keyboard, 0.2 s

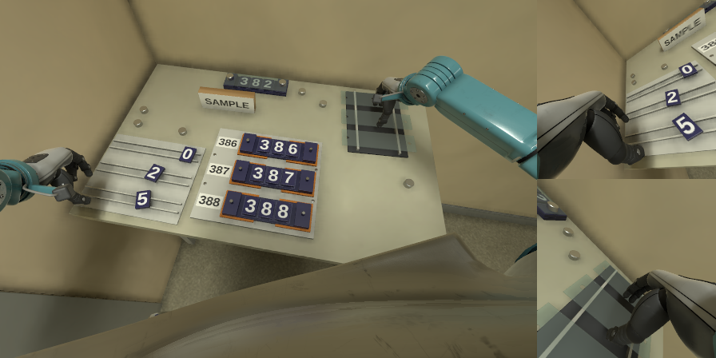R 307 513 485, 0 100 2, 12 -2 99, 61, tips 15 9 125, 21 85 125, 4 85 125. L -381 458 231, 0 100 0, 26 0 -97, 32, tips 15 -14 124, 15 -79 125, 7 -43 74. Base. Camera 556, 0 88 47, 100 0 0

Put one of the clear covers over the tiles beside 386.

R> a2 f10 w2 x1
